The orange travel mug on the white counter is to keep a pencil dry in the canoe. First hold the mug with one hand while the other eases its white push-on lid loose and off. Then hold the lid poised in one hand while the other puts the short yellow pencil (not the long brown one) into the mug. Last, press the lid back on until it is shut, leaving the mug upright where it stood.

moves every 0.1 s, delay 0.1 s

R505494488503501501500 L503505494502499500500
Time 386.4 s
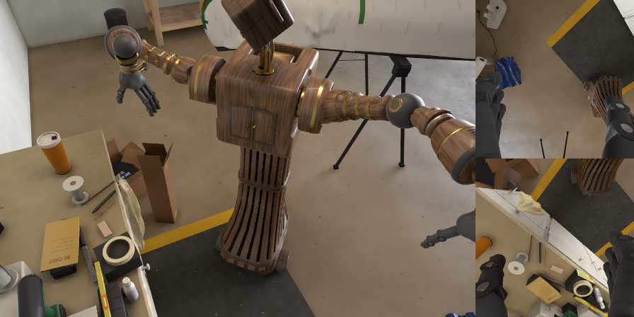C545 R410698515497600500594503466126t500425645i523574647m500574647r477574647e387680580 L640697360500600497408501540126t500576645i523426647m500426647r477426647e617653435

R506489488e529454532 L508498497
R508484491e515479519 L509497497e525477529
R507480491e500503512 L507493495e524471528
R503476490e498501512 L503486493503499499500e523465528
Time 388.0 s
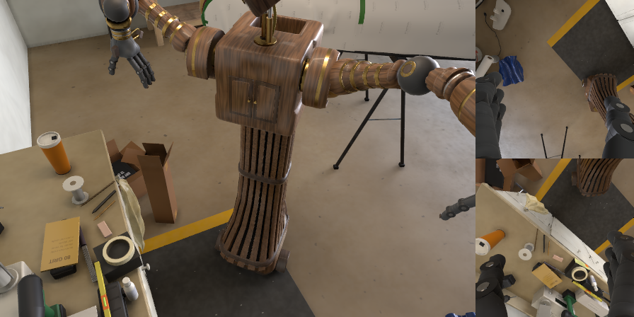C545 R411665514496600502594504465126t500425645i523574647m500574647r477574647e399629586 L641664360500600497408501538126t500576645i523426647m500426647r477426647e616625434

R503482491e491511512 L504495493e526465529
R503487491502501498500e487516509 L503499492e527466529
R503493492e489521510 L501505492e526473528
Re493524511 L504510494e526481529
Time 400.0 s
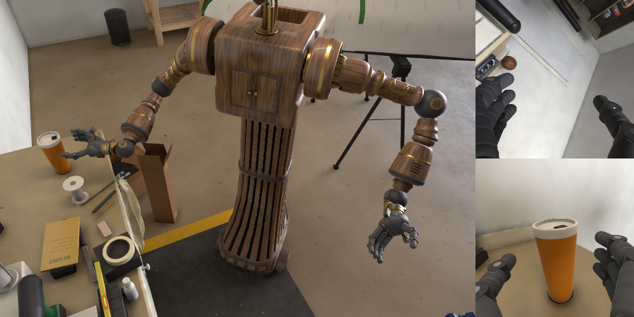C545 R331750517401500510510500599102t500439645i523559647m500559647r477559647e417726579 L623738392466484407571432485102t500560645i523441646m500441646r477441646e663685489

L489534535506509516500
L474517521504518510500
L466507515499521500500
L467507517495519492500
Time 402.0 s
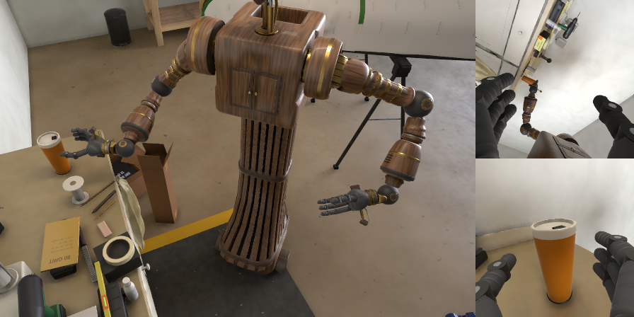C545 R331749517401500510510500599102t500439645i523559647m500559647r477559647e417726580 L587754443402501480508411456102t500560645i523441646m500441646r477441646e663690497

R495505501 L498510497
R492507502
R488511502
R482517502
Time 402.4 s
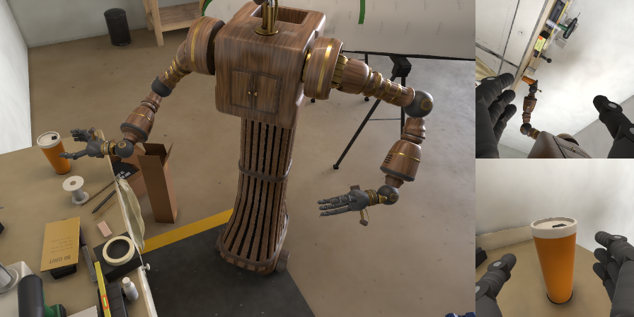C545 R330751517401500510510500599102t500439645i523559647m500559647r477559647e417726579 L586754443402500480508410456102t500560645i523441646m500441646r477441646e663690497

R477520503
R473520504
R472518504
R472514504
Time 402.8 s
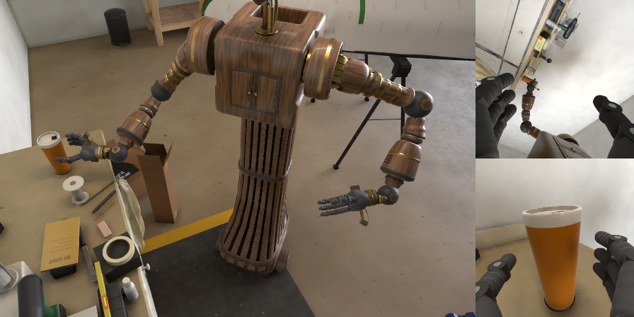C545 R319759518401500510510500599102t500439645i523559647m500559647r477559647e416729573 L586754443402501480508411456102t500560645i523441646m500441646r477441646e663690497

R475510504
R478507503
R483505503
R487504502
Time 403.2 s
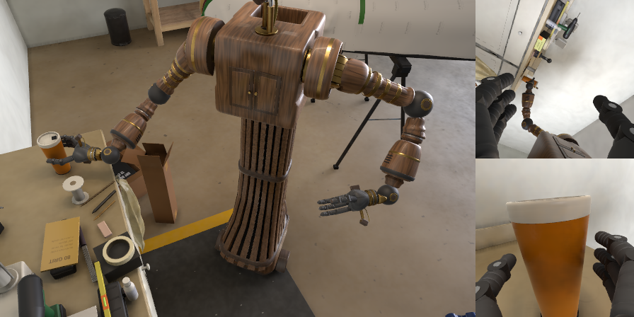C545 R312761519401500510510500599102t500439645i523559647m500559647r477559647e415729569 L586754443402501480508411456102t500560645i523441646m500441646r477441646e663690497

R491503502
hold
hold
hold
hold
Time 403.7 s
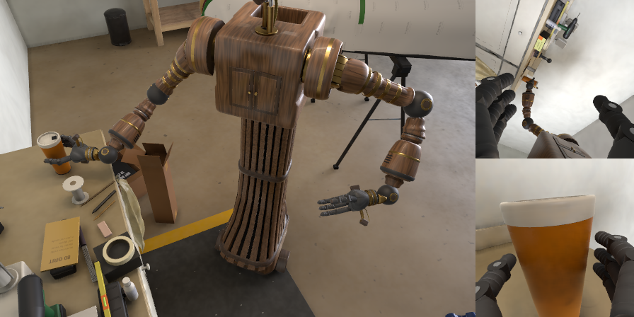C545 R310761519401500510510500599102t500439645i523559647m500559647r477559647e414729568 L586754443402501480508410456102t500560645i523441646m500441646r477441646e663690497

R495504501
R495505501
hold
hold
hold
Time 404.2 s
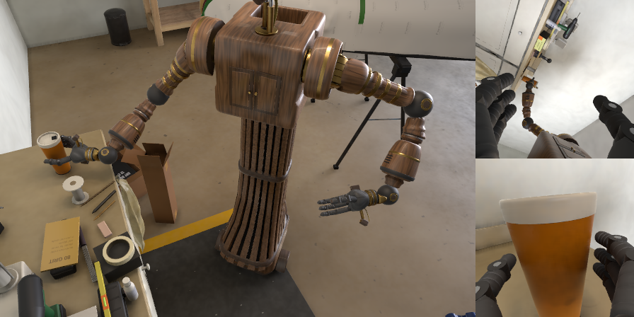C545 R310762519401500510510500599100t500440645i523558647m500558647r477559647e414729567 L586754443402501480508410456102t500560645i523441646m500441646r477441646e663690497

Rt500506500i500496500m500496500r500496500
hold
Ri500496500m500496500r500496500
Ri500496500m500496500r500496500
Ri500496500m500495500r500495500
Rt500502500i500496500m500495500r500495500
Rt500503500i500495500m500495500r500495500
Rt500503500i500495500m500495500r500495500
Rt500504500i500495500m500495500r500495500
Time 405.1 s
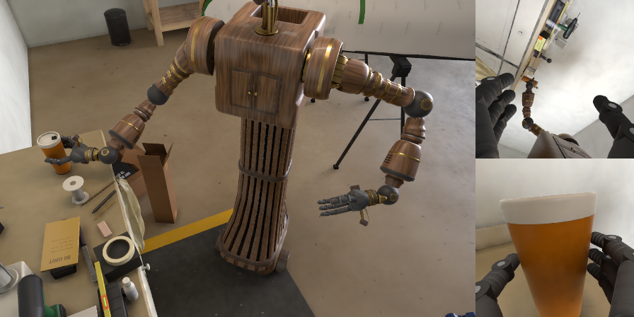C545 R310762519401500510510500599084t500447645i523549647m500549647r477549647e414729567 L586754443402501480508410456102t500560645i523441646m500441646r477441646e663690497

Rt500504500i500495500m500495500r500495500
Rt500504500i500495500m500495500r500495500
Rt500504500i500495500m500495500r500495500
Rt500504500i500495500m500495500r500495500
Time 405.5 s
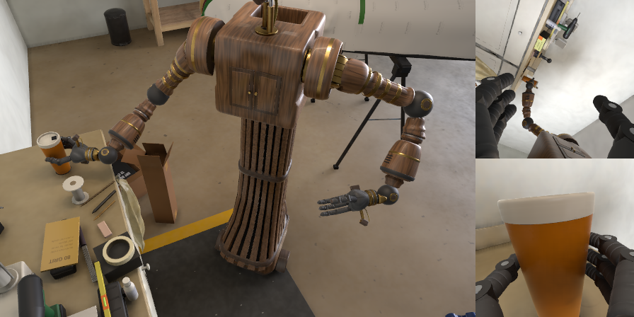C545 R310762519401500510510500599076t500450645i523545647m500544647r477544647e414729567 L586754443402501480508410456102t500560645i523441646m500441646r477441646e663690497

Rt500499500i500501500m500495500r500495500
Rt500499500i500501500m500501500r500495500
Rt500502500i500499500m500499500r500500499
Rt500523498i500489499m500491499r500492499
Rt500541491i500479497m500480497r500482497
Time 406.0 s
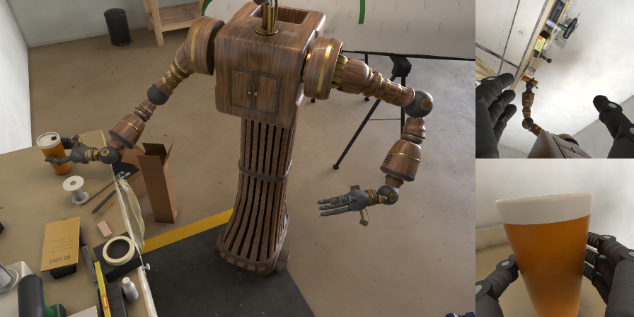C545 R310762519401500510510500599074t500450645i523543647m500542647r477540646e414729567 L586754443402501480508410456102t500560645i523441646m500441646r477441646e663690497

Rt500552483i500472495m500473495r500474495
Rm500472495r500473495
Rt500550483i500470494m500470494r500471494
hold
R496501501 L497510495500502500500
R496498501 L494512489498504500500
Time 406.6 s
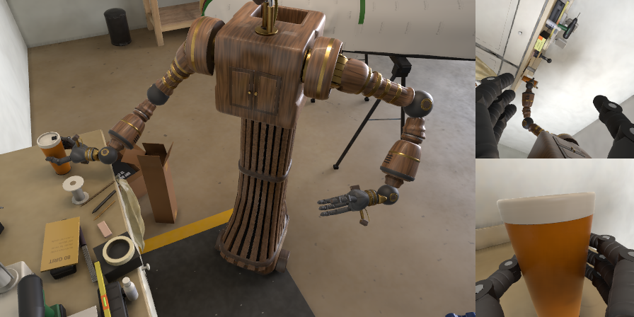C545 R310762519401500510510500599069t500454644i523543647m500541647r477540646e414729567 L586754443402501480508410456102t500560645i523441646m500441646r477441646e663690497

R496492500 L489514481497505499500
R497484497501499502500 L484515473496507497500
R498479493501497503500 L481517467495508496500
R499475486502495504500 L477518462496507495500
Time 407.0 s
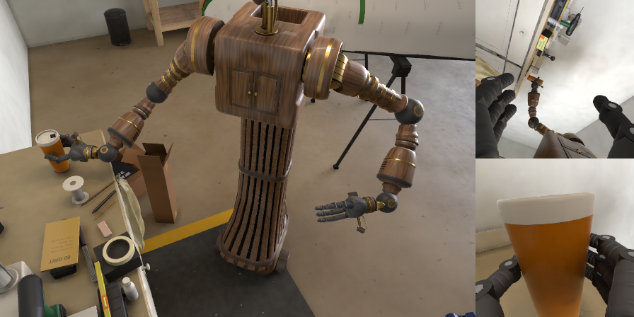C545 R310757518400499509509500600069t500454644i523543646m500541647r477540646e412727569 L581756437401502487503408461102t500560645i523441646m500441646r477441646e657702498

R500472480503493505500 L475518459497507494500
R502470472505490506500 L471516456498506493500
R506468462506486508500 L467514452499504491500
R511468457507483510500 L465511451500503490500
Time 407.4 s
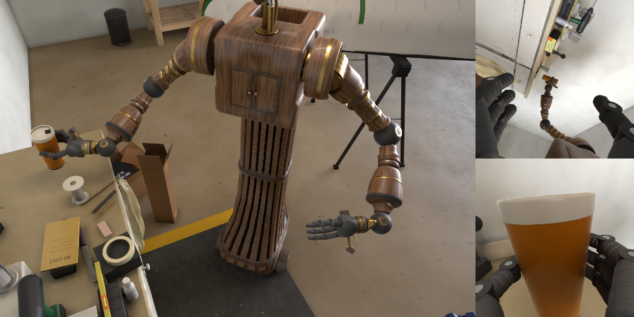C545 R313742507401492494495493600069t500454644i523543646m500541647r477540646e408722573 L567762419401510499491407464102t500560645i523441646m500441646r477441646e636727488

R514472456507482510500 L464508450501502490500
R518475455507482509500 L463503451502501490500
R521478455507482508500 L462499452503500490500
R524484455508481506500 L461495453503500490500
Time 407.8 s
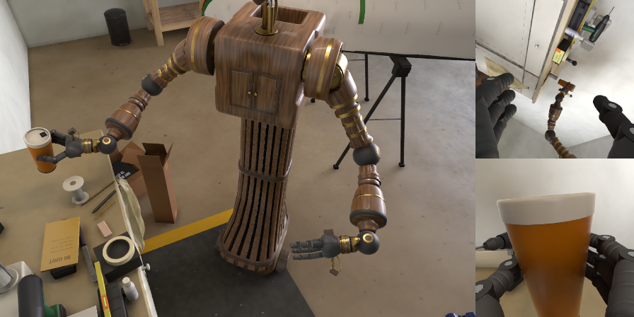C545 R320729488407482469472482594069t500454644i523542646m500541647r477540646e407721574 L551763402403522504478410462102t500560645i523441646m500441646r477441646e620735475

R527488456508480505500 L461491453503499490500
R529492456507480505500 L462489454504498489500
R531496457507480504500 L462488456505497489500
R532499458507480503500 L463487458506497489500
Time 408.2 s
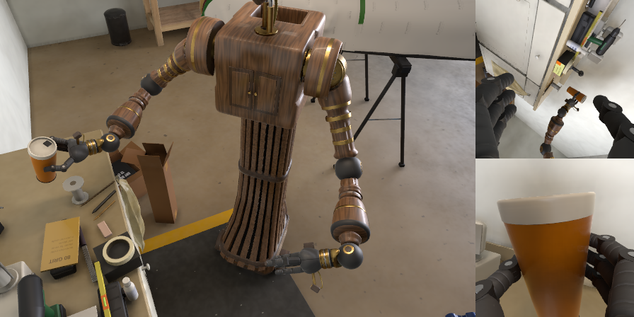C545 R337722464425481437444468576069t500454644i523542646m500541647r477539646e408722572 L529756383407537507463417458102t500560645i523441646m500441646r477441646e595734454

R533501457507480502500 L464486460507497489500
R533503462506481502500 L461484464507496489500
R534501466506481503500 L461481470507496488500
R535502461505480503500 L465480472507496487500
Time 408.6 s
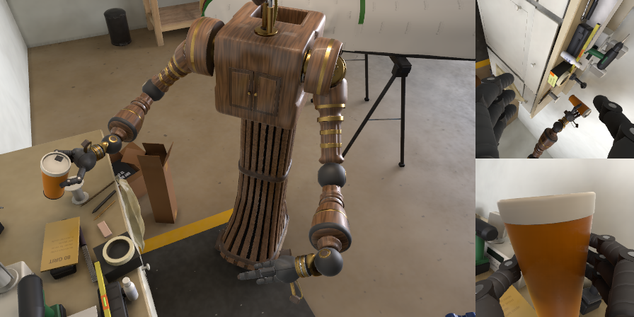C545 R353720447446486417427460555069t500454644i523542646m500541647r477539646e410725570 L512746371413549508454425454102t500560645i523441646m500441646r477441646e580728443

R536503453505480503500 L467480470507495487500
R536503450505481504500 L468481471507494488500
R534505453505482504500 L467479475507494487500
R533505458504483504500 L467476482507494487500
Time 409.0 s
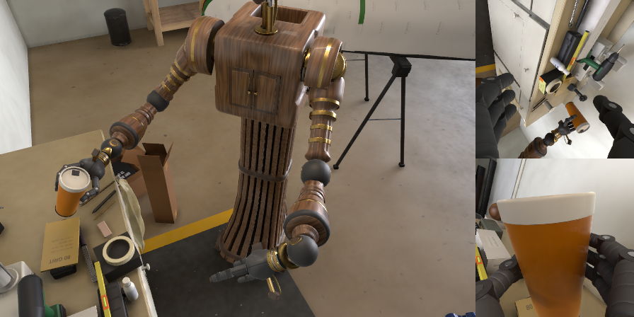C545 R373720427475490404415454527069t500454644i523542646m500541647r477539646e415733556 L496727362422563504444434450102t500560645i523441646m500441646r477441646e563714432

R532503460504484504500 L467473488506494487500
R531503459504485504500 L470477492506495487500
R531504457504485504500 L473483492506496488500
R533506454505486504500 L480495492506496490500
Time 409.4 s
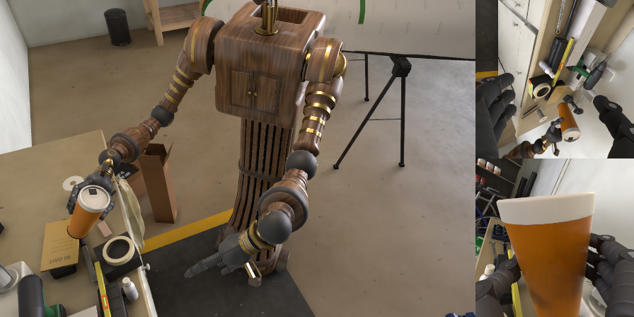C545 R394719406504495400415447499069t500454644i523542646m500541647r477539646e424738531 L482704357435576496438444445102t500560645i523441646m500441646r477441646e545694425

R534506451505487503500 L487507493507497493500
R535509451506489503500 L492518495508499495500
R535512452508489503500 L495522496
R536516453509489502500 L496525497507501497500
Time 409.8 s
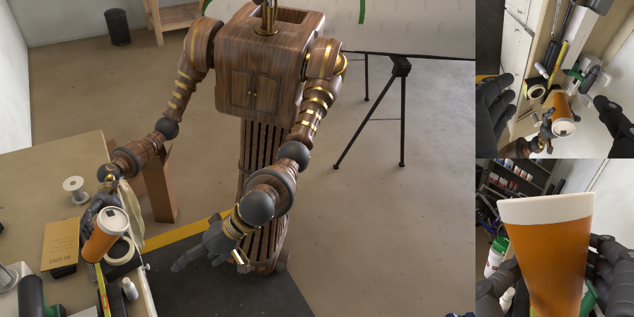C545 R412720385524503403420444479069t500454644i523542646m500541647r477539646e433735509 L478696356440579492438447442102t500560645i523441646m500441646r477441646e542688425

R538521453511490501500
R541527455512491501500
R544533457514491501500
R547538461515491501500 L497527496
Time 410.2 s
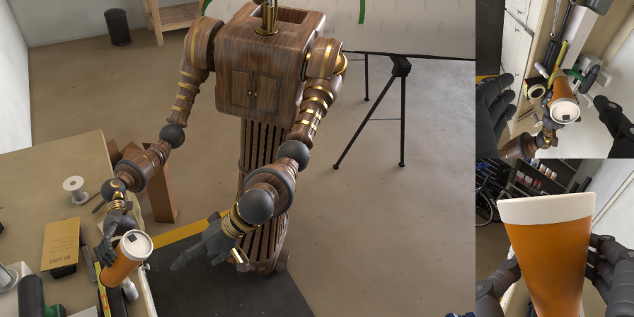C545 R432722368538515409427444460069t500454644i523542646m500541647r477539646e442726490 L478696356440579492437447443102t500560645i523441646m500441646r477441646e542688425

R549539466515491501500
R545539474515492500500
R537537481514493499500
R526535488511495499500
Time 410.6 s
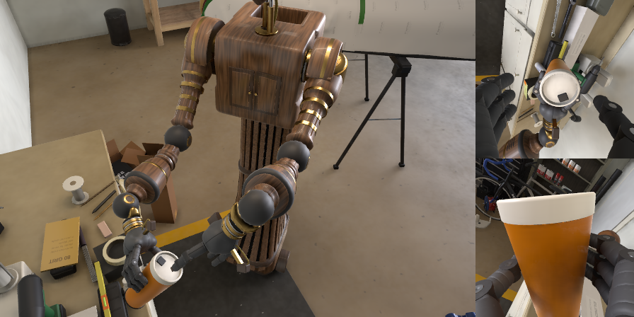C545 R450724356546526415434446447069t500454644i523542646m500541647r477539646e448718479 L478696356440579492437447443102t500560645i523441646m500441646r477441646e542688425

R517534493509497498500
R510535496
hold
R504538496508498498500
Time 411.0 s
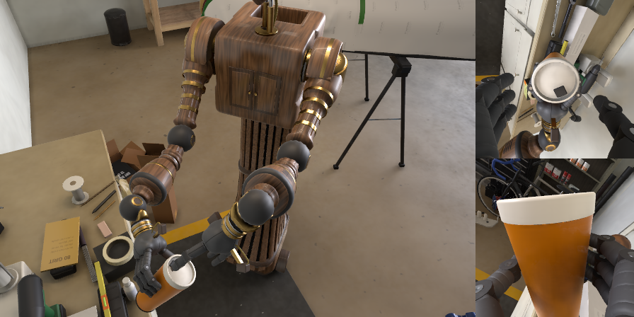C545 R457722354548530418437447444069t500454644i523542646m500541647r477539646e451716476 L478696356440579492437447443102t500560645i523441646m500441646r477441646e542688425

hold
R503537496
hold
hold
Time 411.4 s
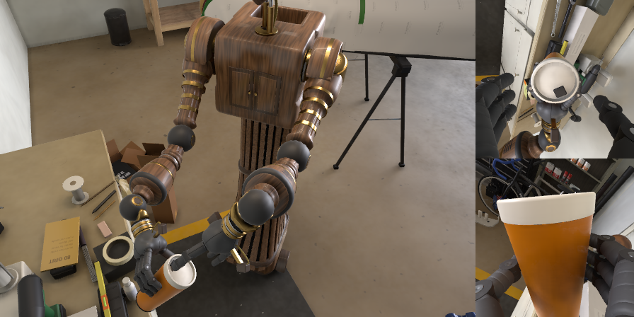C545 R457722354549530418437447443069t500454644i523542646m500541647r477539646e451716476 L478696356440579492437447443102t500560645i523441646m500441646r477441646e542688425

L496528495
hold
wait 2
L494531496
L492535497
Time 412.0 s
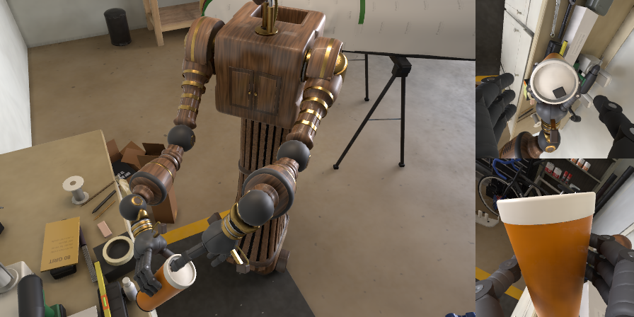C545 R457722354549530418437447443069t500454644i523542646m500541647r477539646e451716476 L478696356440579492437447443102t500560645i523441646m500441646r477441646e542688425

L488540498509501496500
L485546498
L484551498510501496500
L484557499
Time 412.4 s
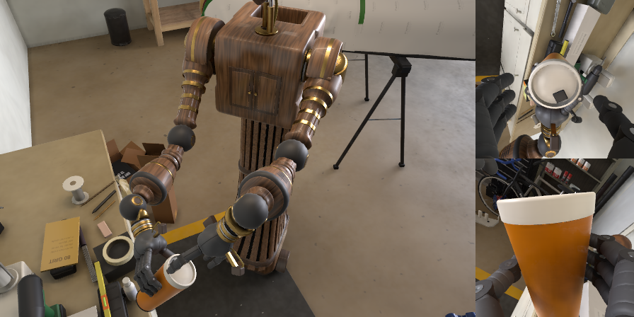C545 R457722354549530418437447443069t500454644i523542646m500541647r477539646e451716476 L474701356440580493437447443102t500560645i523441646m500441646r477441646e540688426

L485556500
L488556501511501495500
L491553501
L494549501
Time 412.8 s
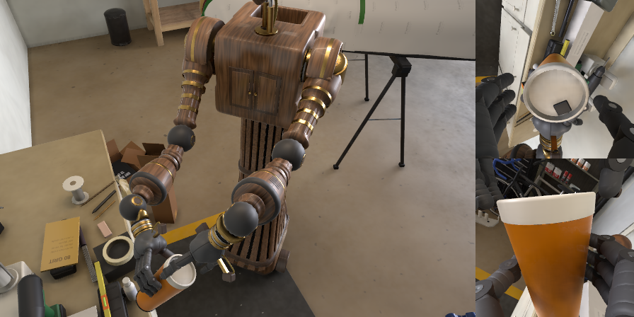C545 R457722354549530418437447443069t500454644i523542646m500541647r477539646e451716476 L470707356439579493437447443102t500560645i523441646m500441646r477441646e538688426

L496549502512501494500
hold
hold
hold
